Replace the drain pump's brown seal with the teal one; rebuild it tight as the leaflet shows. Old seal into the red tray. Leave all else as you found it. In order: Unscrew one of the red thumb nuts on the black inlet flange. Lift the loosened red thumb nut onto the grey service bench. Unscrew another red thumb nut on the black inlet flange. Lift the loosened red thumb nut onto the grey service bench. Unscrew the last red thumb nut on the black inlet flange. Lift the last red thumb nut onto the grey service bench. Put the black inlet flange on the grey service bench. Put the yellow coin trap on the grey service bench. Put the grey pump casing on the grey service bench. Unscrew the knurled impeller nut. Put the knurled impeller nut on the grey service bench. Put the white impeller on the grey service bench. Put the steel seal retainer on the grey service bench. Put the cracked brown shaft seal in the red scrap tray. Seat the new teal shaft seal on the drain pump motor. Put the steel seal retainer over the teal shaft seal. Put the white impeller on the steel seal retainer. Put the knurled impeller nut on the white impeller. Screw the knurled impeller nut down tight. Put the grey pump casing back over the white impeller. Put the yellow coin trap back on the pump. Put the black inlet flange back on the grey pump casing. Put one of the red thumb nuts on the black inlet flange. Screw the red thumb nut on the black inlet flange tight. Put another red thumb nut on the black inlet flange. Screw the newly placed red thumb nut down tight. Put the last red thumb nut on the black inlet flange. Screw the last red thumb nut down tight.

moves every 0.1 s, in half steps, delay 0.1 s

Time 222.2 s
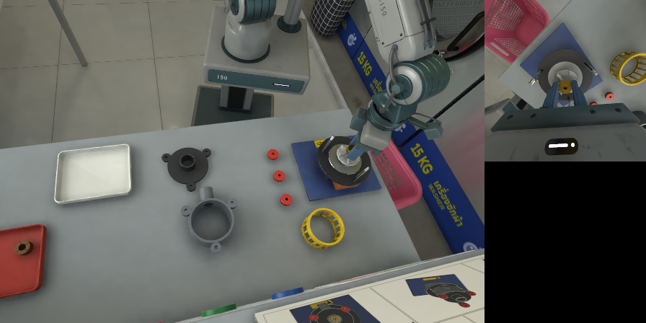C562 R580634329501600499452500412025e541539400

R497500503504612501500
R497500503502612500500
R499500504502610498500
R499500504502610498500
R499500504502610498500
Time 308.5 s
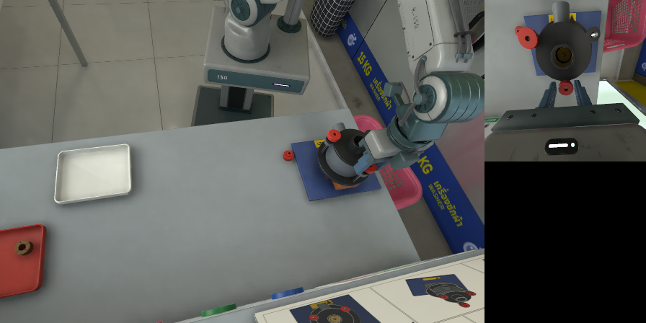C562 R583627315501600500597499523035e568550400

R500500500498412500500
R500498500498390500500
R500498500498386500500
R500500500498384500500
R500500500500386500500
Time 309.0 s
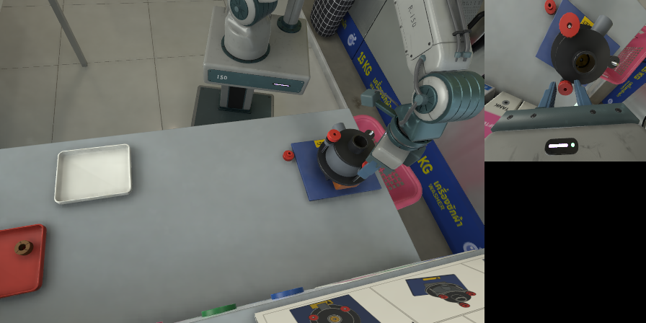C562 R583627315501600500556500583035e563548398

R500498502500386500500
R500500500500386500500
R500500500498386500500
R500498500498386498500
R500498500500386500500e483496494
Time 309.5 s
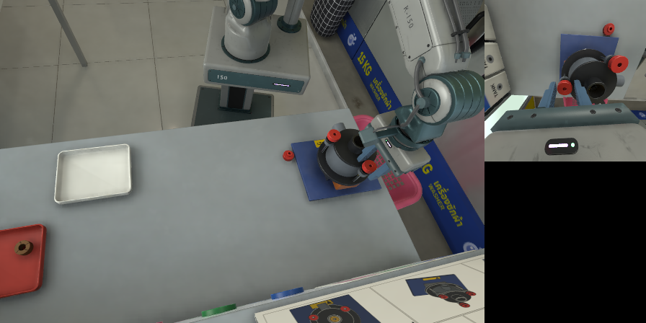C562 R583627315501600500456500590035e556546396

R498500500500386500500
R500502500500386500500
R500500500498386500500
R500498500498386500500
R500500500500386500500
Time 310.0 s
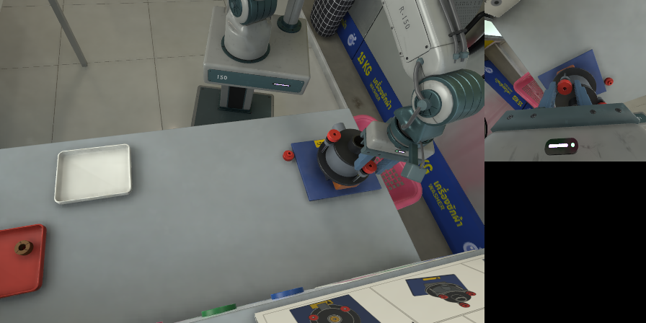C562 R583627315501600500400501507035e551545394

R498500500500386500500
R500500500498386500500
R500498502498386500500
R500498502500386500500
R500500500500386500500
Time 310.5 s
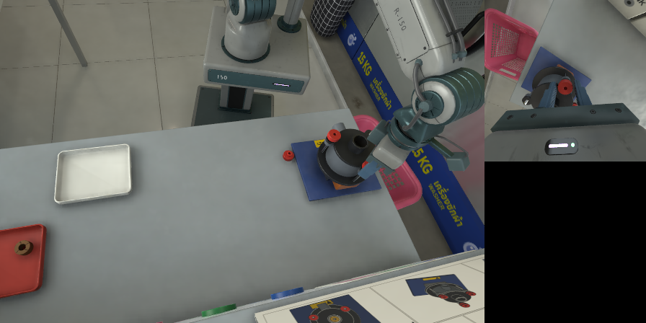C562 R583627315501600500444501417035e545545391

R500500498498386500500
R500500500498386500500
R500500500498386500500
R500500500498386500500
R500500500500388500500e486504491
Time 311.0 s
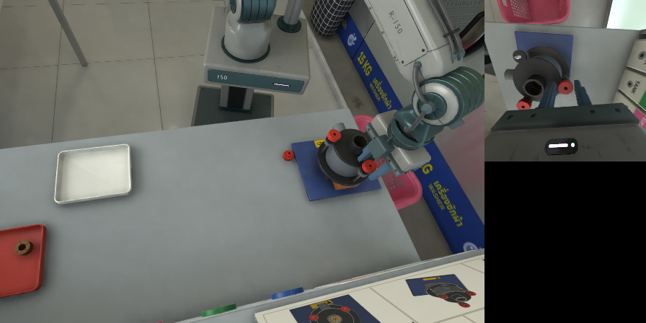C562 R583627315501600500553499415035e538545387

R500500500500388500500
R500500500498386500500
R498500500498386500500
R500500500498388500500
R500500500498402500500
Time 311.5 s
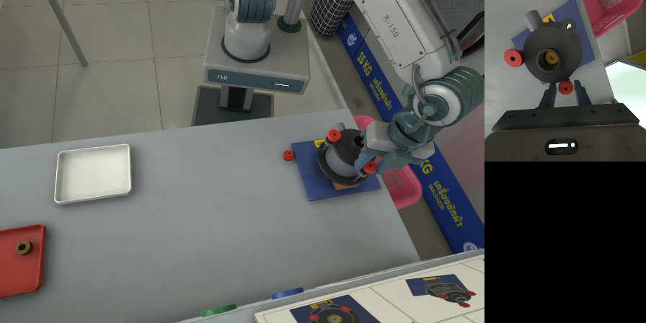C562 R583627315501600500600499502035e533547384

R498500500500424500500
R500498500500452500500
R502500500500474500500
hold
R498500500500498500500
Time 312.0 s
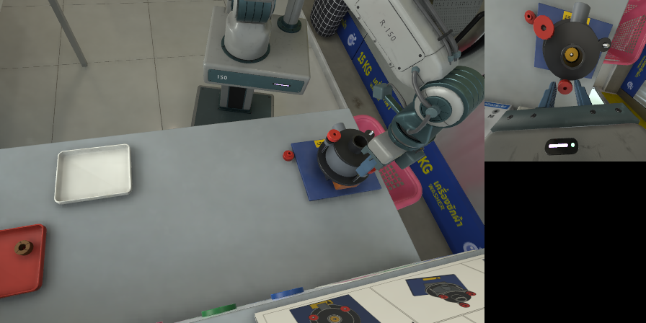C562 R583627315501600500586499551035e530548383

hold
R500500500500500500465
hold
hold
hold
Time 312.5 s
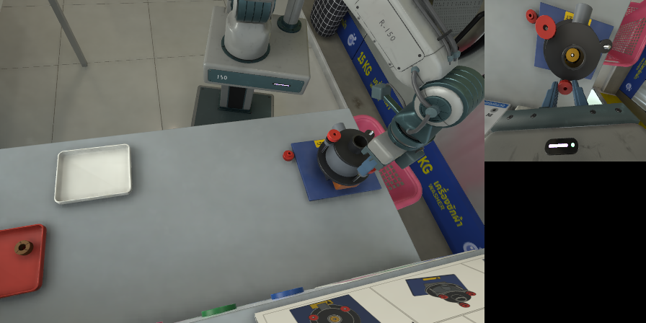C562 R583627315501600500586499551027e530548383

R500500500500526500500
R500500500500570500500
R500500500500602500500
R500500500502612500500
R500500500502614500500
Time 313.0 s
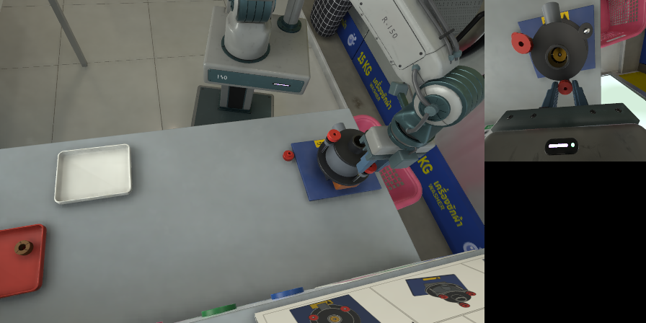C562 R583627315501600500600499500027e533547384

R500500500502614500500
R498500500502614500500
R498500502502614498500
R498500502502614500500
R498500502502614500500
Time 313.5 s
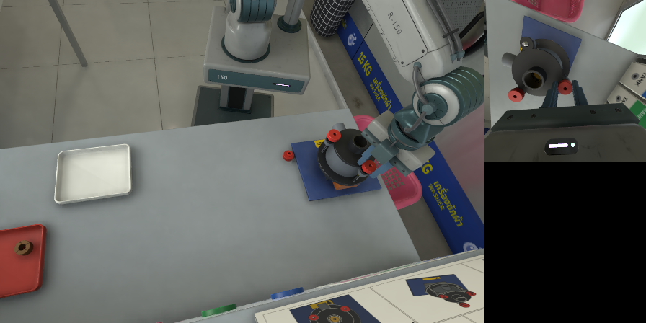C562 R583627315501600500541499409027e539545388

R498500502502614500500
R498500502502614500500
R498500502502614500500
R498500502504614499500
R498500502504614499500e526500510
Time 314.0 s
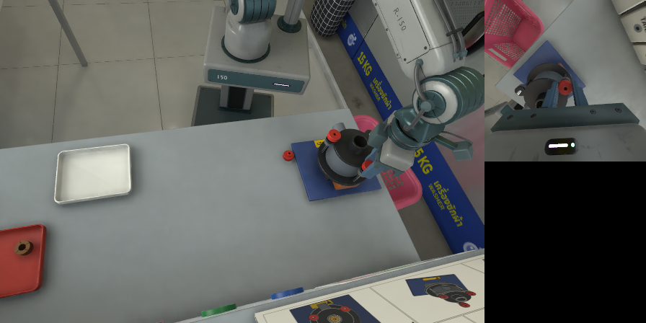C562 R583627315501600499451500413027e544545391

R498500502504614499500
R498500502502614498500
R500500502502614498500
R499500504502614498500
R499500504502614498500
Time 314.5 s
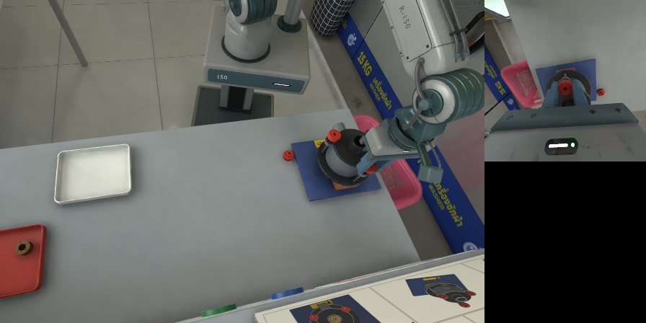C562 R583627314501600499400501499027e550545394

R500500502502614498500
R498500502502616498500
R498500502502616498500
R498500502502614498500
R500500502502614498500
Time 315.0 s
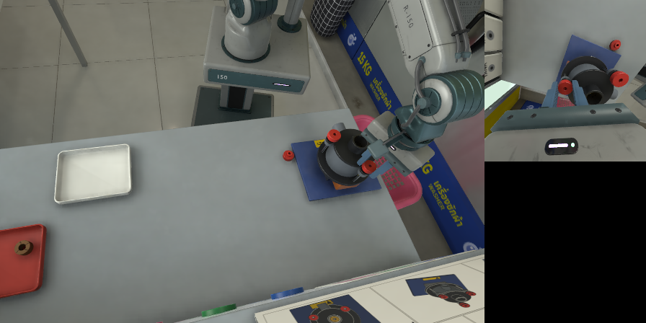C562 R583627315501600500458501591027e557546396

R500500502502614500500
R500500502502614500500
R500500502502616500500e531512509
R498500502502616500500
R498500502504616499500
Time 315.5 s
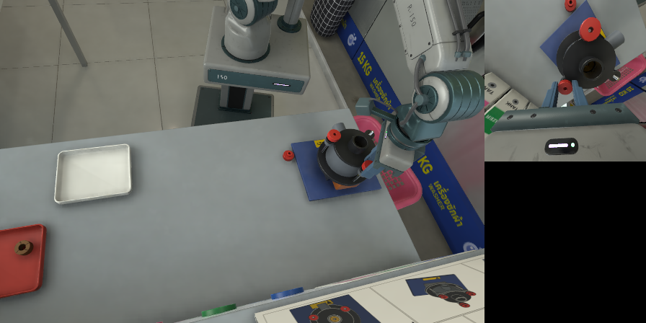C562 R583627315501600499557500582027e564548399

R498500502502606498500
R498500502502590500500
R500500500502566500500
R500500500502540500500
R498500500500520500500
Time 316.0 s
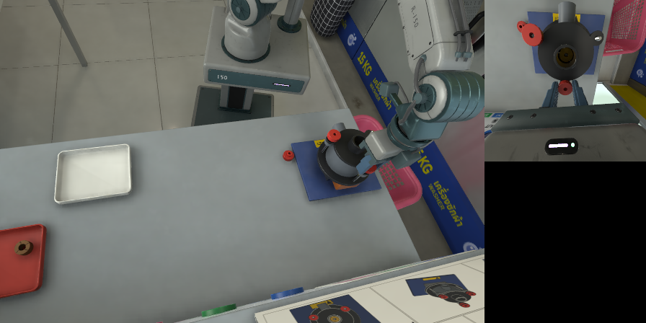C562 R583627315501600500596499529026e568550400

hold
hold
R498500500500504500514
hold
hold
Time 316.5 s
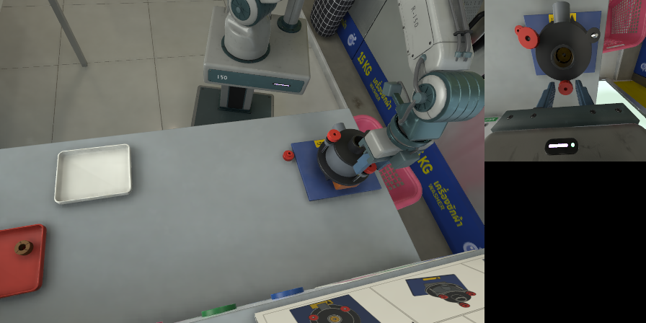C562 R583627315501600500597499523040e568550400

hold
hold
hold
R500478500e503500503
R498454500500496500503e500494508
R483444502496486499500e484480517
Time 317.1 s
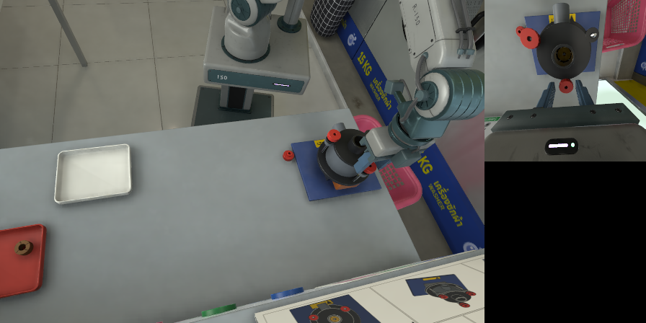C562 R583624315501600500597499523040e568550400

R462452506491474496500e465464529
R432474509481456492500
R409496510476438488500
R400510514475430482500
R402514517476428478500
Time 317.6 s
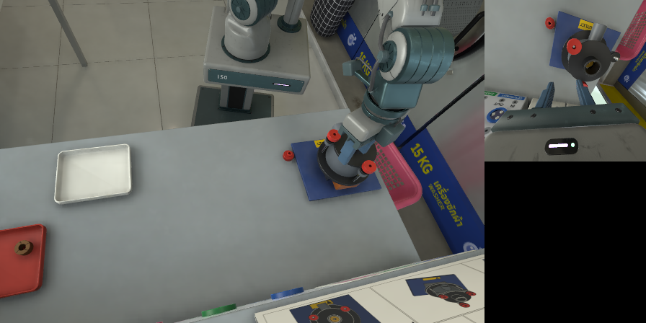C562 R567617317511599488582498558043e557539408

R414522519477430476500
R427530522478434472500
R443542524480440469500
R455548527485446466500
R467554527490452465500
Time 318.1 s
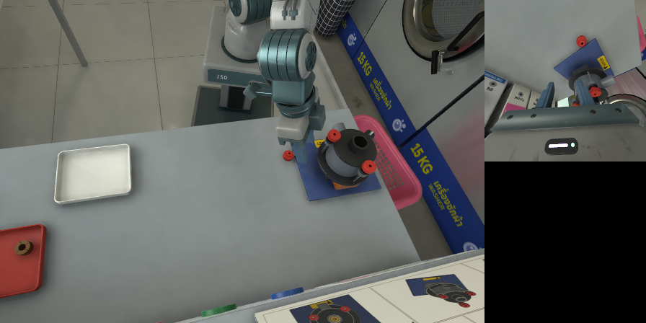C562 R547625322543589484535499594043e535533410

R477558530492456465500
R483562531496458464500
R485562529498462465500
R486558527500464465500
R487552528501468467500e475558420
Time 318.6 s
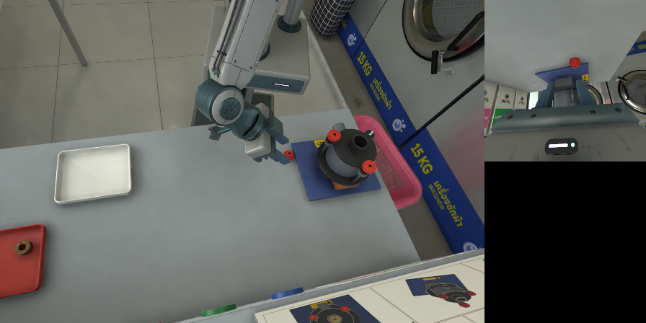C562 R542641330572569502498500600043e527541392

R491542523501474476500
R493528515502482484500
R496514509502490492500
hold
R502500502500500500500
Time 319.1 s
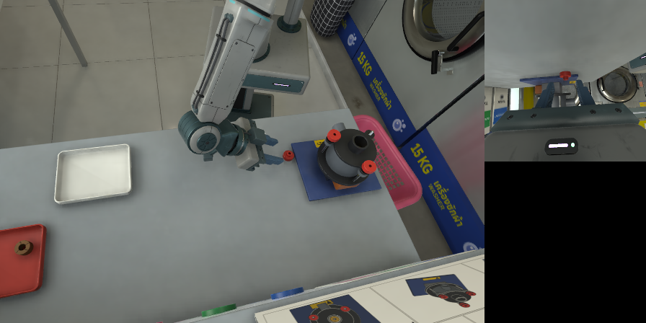C562 R540649334581556516480500598043e522552378

hold
hold
hold
R518510504
R535522508
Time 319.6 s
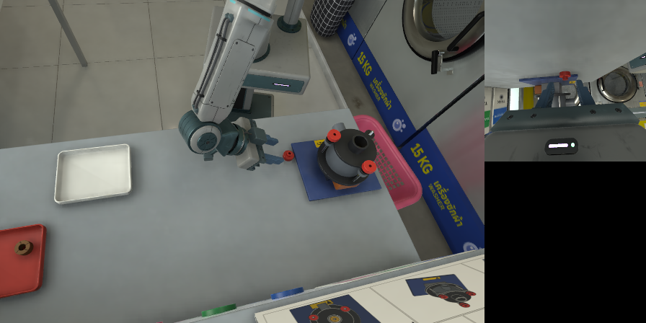C562 R541650335581556516481500598043e523552378

R541526509
R535524508
R527518506
R521514505
R512508503
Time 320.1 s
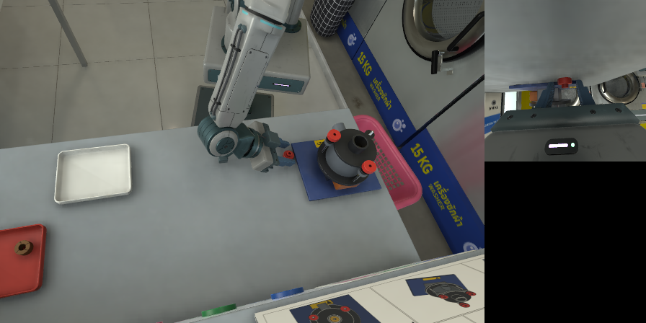C562 R549655337581556516480500598043e526553377

R504504501
hold
R500500500500500500460
R500500500500500500460
R500500500500500500460
R500500500500500500490
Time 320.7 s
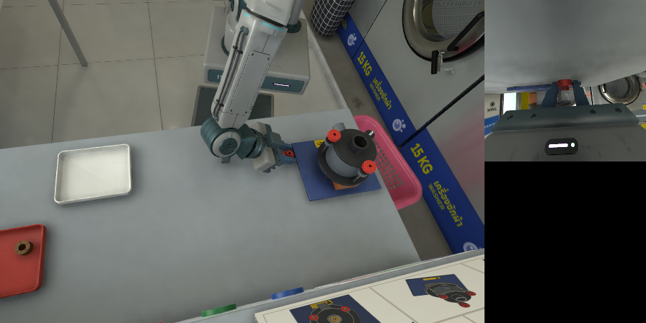C562 R550656337581557516481500598027e526553376

R500500500500500500490
R500500500500500500490
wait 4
R497480497499502504500
R491462494498504510500
R484460488497506522500
R480474481495510532500
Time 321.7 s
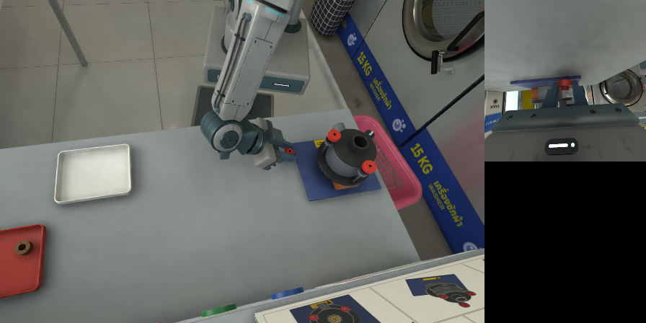C562 R548650335577563513483500599027e528548382

R476482478494512536500
R474484480495512538500
R474486480497512538500
R474486480497512538500
R472488479497512538500e532486530
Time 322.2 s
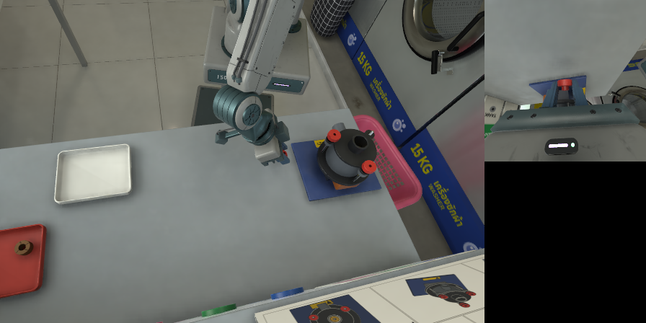C562 R543646330555583504493499600027e532542391

R472490479498512536500
R474494480500512537500
R471496481499512539500
R471500481501512539500
R471502481502512537500
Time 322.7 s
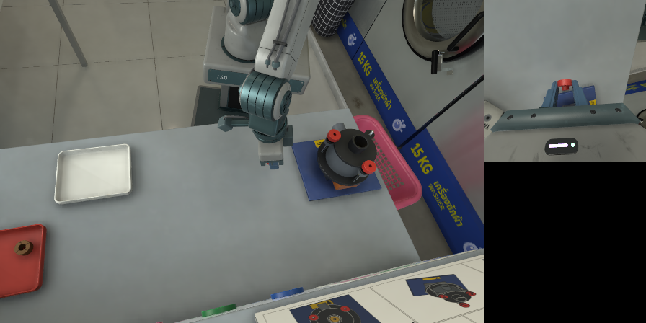C562 R534644325521598499506500600027e542540397

R471506481504512538500
R471508483504512538500
R473510484506512538500
R473514486506512536500
R473516486506512536500
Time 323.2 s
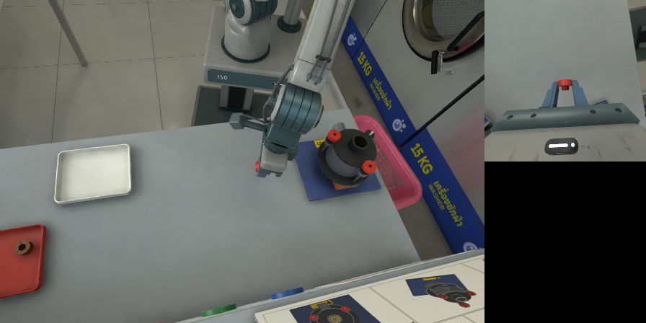C562 R528646321490599502516499599027e552545395

R471518485506512536500
R473518484508512537500
R473518486510512537500
R474520486510512535500
R476522488509510531500
